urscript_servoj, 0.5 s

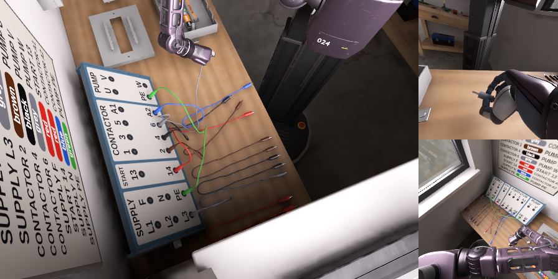R joints 30 100 -86 104 -53 65 71, 111 -393 51, -42 -3 -91, -10 100 1, 2, tips 15 28 90, 17 48 91, 5 38 52, -9 35 47, -18 35 43. Torso joints 744. Base. Camera 750 -200 958, -33 -7 -94, -32 95 4
servoj([0.5250, 1.7406, -1.5055, 1.8165, -0.9194, 1.1298, 1.2333])
rq_move(248)
set_thumb([0.015, 0.028, 0.090])
set_index([0.017, 0.048, 0.091])
set_middle([0.005, 0.038, 0.052])
set_ring([-0.009, 0.035, 0.047])
set_little([-0.018, 0.035, 0.043])
set_torso([0.744])
set_base([0.000, 0.000, 0.0000])

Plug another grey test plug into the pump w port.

servoj([0.6204, 1.9439, -1.4167, 2.0975, -1.2757, 1.1387, 1.0708])
rq_move(255)
set_thumb([0.016, 0.038, 0.085])
set_index([0.018, 0.038, 0.085])
set_little([-0.018, 0.036, 0.043])
set_base([0.000, 0.000, -0.0001])
